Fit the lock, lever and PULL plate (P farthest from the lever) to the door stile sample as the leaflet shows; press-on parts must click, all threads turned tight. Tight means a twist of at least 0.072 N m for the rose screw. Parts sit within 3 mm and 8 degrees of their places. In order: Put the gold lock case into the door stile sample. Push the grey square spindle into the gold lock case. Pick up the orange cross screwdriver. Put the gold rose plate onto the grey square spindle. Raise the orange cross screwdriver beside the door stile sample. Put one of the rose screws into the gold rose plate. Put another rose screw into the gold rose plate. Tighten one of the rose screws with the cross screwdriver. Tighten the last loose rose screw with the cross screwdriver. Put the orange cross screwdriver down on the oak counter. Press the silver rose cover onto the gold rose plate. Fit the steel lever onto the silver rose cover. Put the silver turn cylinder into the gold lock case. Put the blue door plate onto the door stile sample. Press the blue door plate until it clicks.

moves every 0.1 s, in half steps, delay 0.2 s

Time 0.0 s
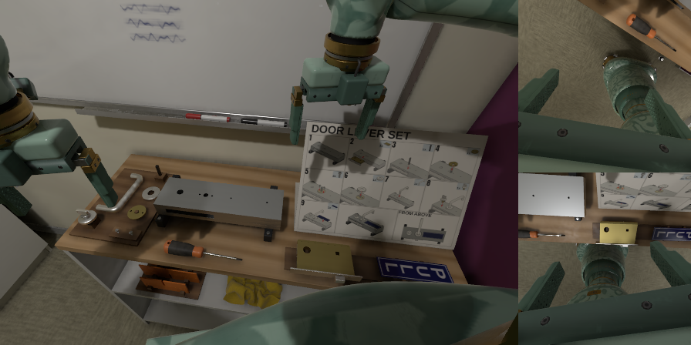C544 R530561341500600501599500512110e601515321 L431570309500600499599500512110e383522255

hold
B500503498
B501510494
L498500500 B502520489
R496498499 B504529484
B505538479
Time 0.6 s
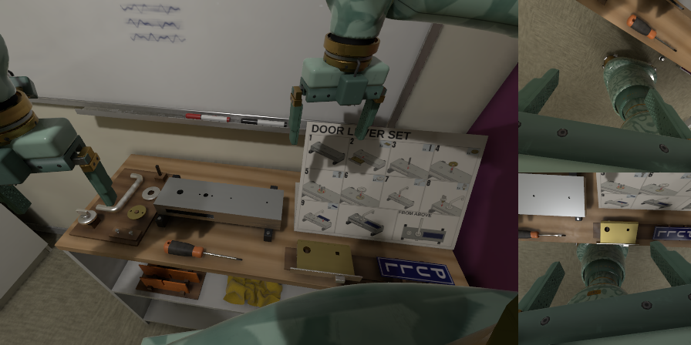C544 R529561341500600501599500511110e600515321 L430570310500600499599500511110e382522256

B506546474
B506552470
B507555468
R498500500 B507558467
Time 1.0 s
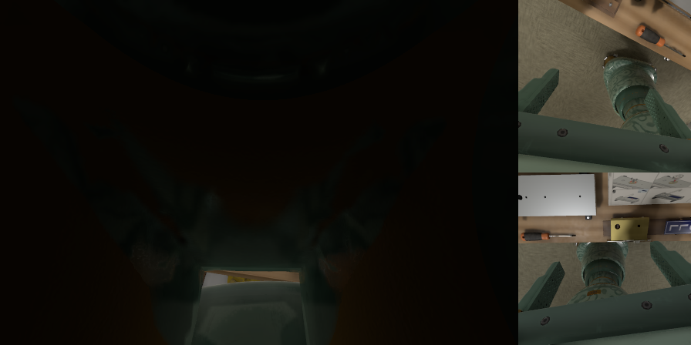C544 R519561340500600500600500505110e590515316 L418570316500600499600500504110e368522264

B508559467
B508559467
B507556468
B506551471
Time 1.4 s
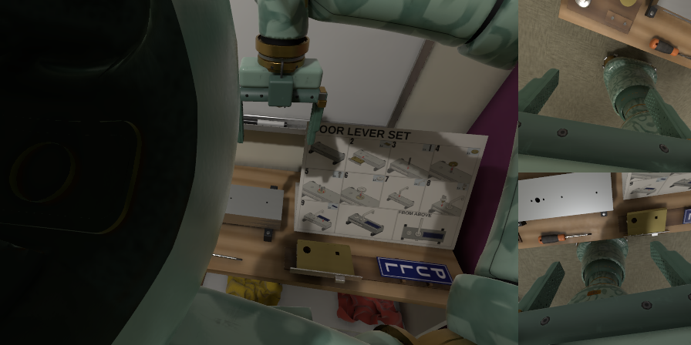C544 R505561340500600500600500495110e573515309 L402570325500600499600500495110e348522279

B505544475
B505537479
L502498498 B504529483
B502519489
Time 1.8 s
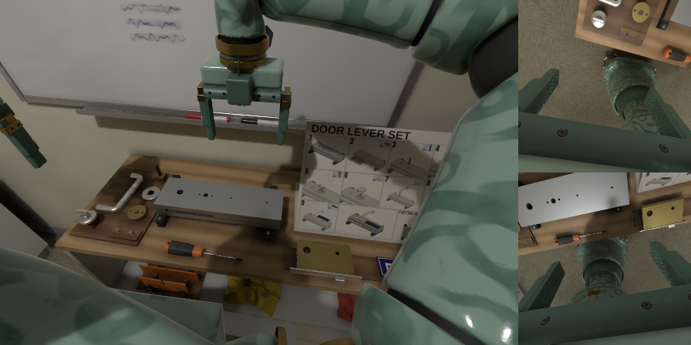C544 R493561341501600500599499487110e558515304 L390571335500600499599500487110e331522294

B501509495
hold
hold
hold
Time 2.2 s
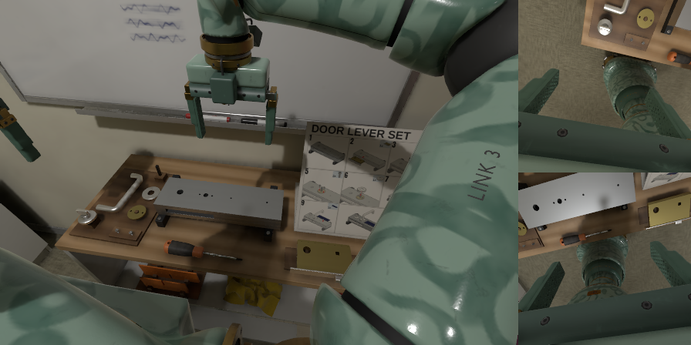C544 R490561341501600500599500484110e552515303 L386570338500600499599500484110e325522300

hold
hold
hold
hold
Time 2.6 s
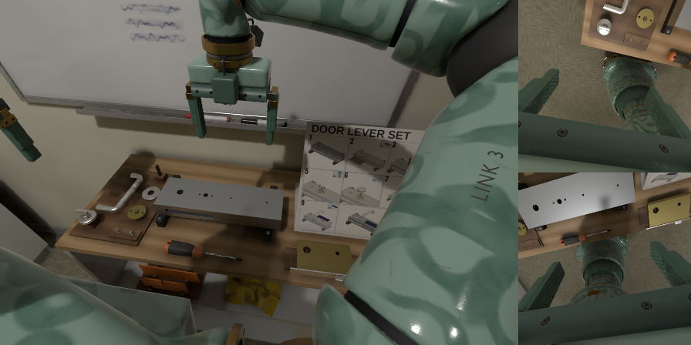C544 R490561341500600500599500484110e552515303 L386570338500600499599500484110e325522300

hold
R495500497499502504500
R489502494498504510500
R483504492497506514500e509506498
R476502489494510519500e511508496
R468500485491514525500e513512497
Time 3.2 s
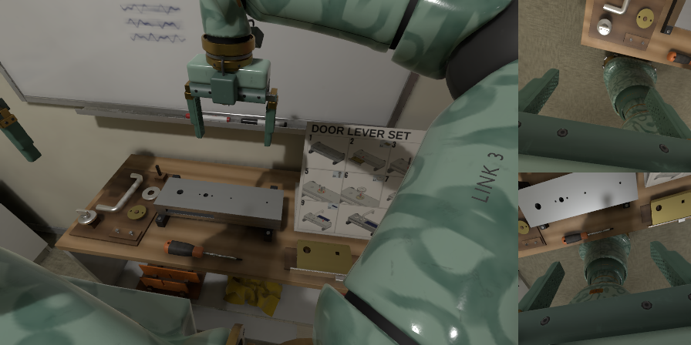C544 R489562341497600500598503483110e552516303 L386570338500600499599500484110e325522300

R461500481489516530500e517518497
R455494480486520536500e520516494
R450486477481526543500e524522493
R444478476475530548500e526526491
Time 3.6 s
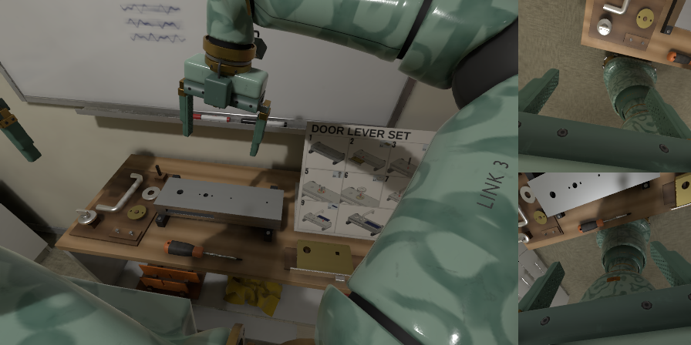C544 R482562338480598495595518473110e555518302 L386570338500600499599500484110e325522300

R441466477471536551500e526532493
R441452481464540554500e528536492
R444438484455546558500e532536486
R451422492444550562500e532534482
